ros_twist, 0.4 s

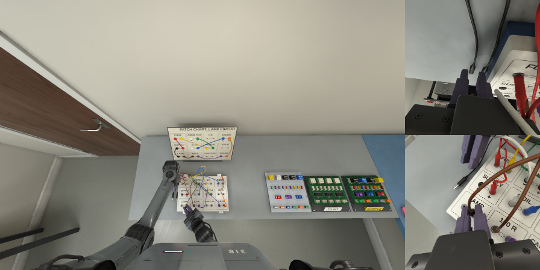R 100 96 90, 48 50 -72, 71 -70 -1, 10. L 210 196 49, -58 7 -81, -12 -99 0, 17. Base. Head 0 69. Camera 216 0 1016, 36 0 -93, 0 -100 0

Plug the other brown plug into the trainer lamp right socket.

right_twist: {linear: {x: 0.001, y: -0.002, z: -0.029}, angular: {x: 0.00, y: 0.00, z: 0.00}}
right_gripper: {position: 0.000}
left_twist: {linear: {x: -0.061, y: 0.006, z: -0.024}, angular: {x: 0.05, y: 0.39, z: -0.01}}
left_gripper: {position: 0.017}
cmd_vel: {linear: {x: 0.000, y: 0.000}, angular: {z: 0.000}}
head: {pan: 0.00, tilt: 0.00}
